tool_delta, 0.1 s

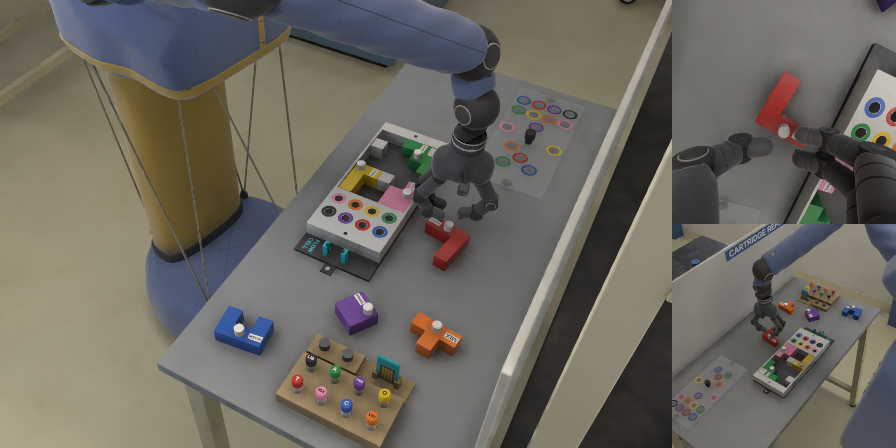R 231 997 941, -3 100 1, -98 -3 19, 21, tips 0 -23 159, 15 21 160, -15 21 160. Base. Camera 1916, 1 74 68, 100 -1 0

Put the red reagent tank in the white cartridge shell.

R502499506500500500499t500500500i500500500m500501500
